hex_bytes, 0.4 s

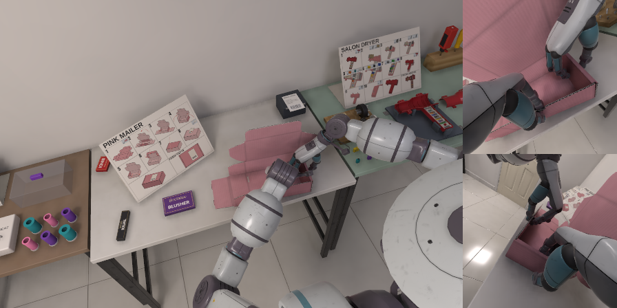R 189 1132 828, -3 100 1, -99 -3 -14, 32, tips 22 34 152, 30 86 154, 6 87 154. L 66 1116 723, 2 99 -13, 27 -13 -95, 0, tips 21 -47 153, 30 -63 155, 6 -66 153. Base. Camera 2029, -8 77 64, 99 11 0

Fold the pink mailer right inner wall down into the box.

7FE7FB7F4800800800EF98028547F18027B37F18007CA7F7800800800800800800FFA800800800800800800800800800800800800
